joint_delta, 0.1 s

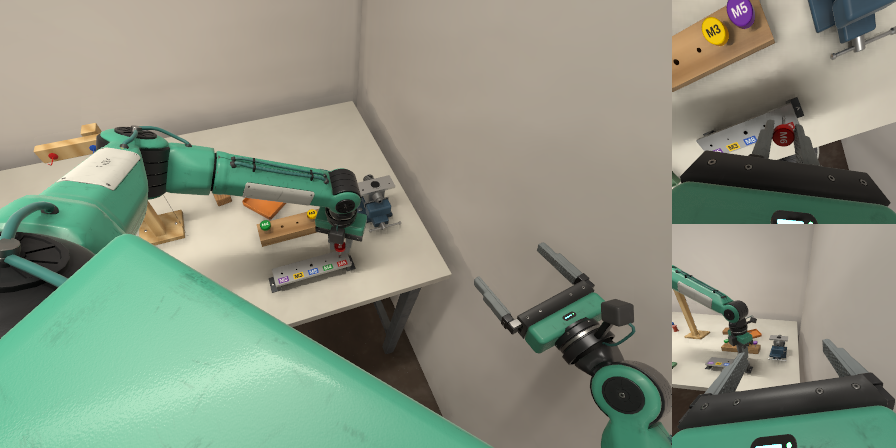R joints -4 21 -17 124 62 -39 128, 505 -69 341, 60 78 -16, 79 -57 23, 110. L joints 52 45 -87 90 62 -68 -114, 539 271 92, 0 0 -100, 27 -96 0, 29. Torso joints 872. Camera 118 38 853, 51 29 -81, 50 -86 0

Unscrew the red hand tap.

R499501500499502502498500 L478497529500483486771494 T501
